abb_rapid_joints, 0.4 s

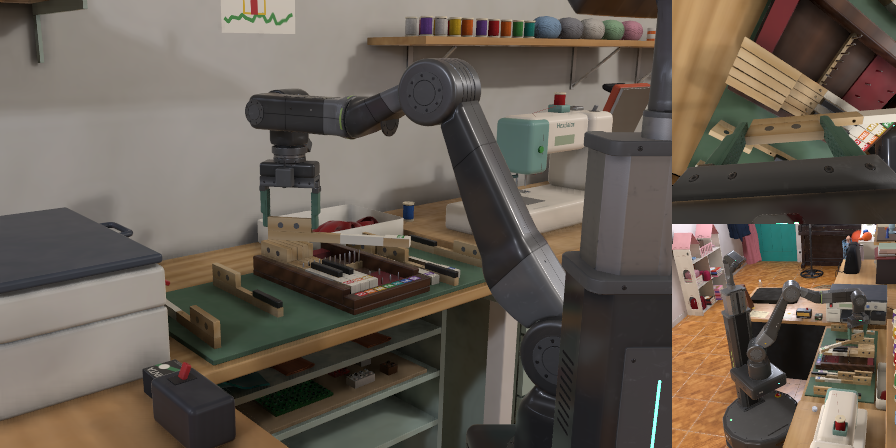R joints -54 39 50 0 91 66, 465 439 141, 0 0 -100, -22 -97 0, 89. Torso joints 226. Base. Camera -905 351 469, 97 0 -24, 0 -100 0
MoveAbsJ [-53.5,39.0,50.4,0.0,90.6,66.4], vmax, fine, tool0;
g_MoveTo 89.2;
Set_torso [226.1];
Set_base [0.0,0.0,0.0];

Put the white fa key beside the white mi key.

MoveAbsJ [-47.1,45.2,40.6,-0.2,94.1,90.7], vmax, fine, tool0;
g_MoveTo 76.2;
Set_base [-0.1,-0.2,0.0];
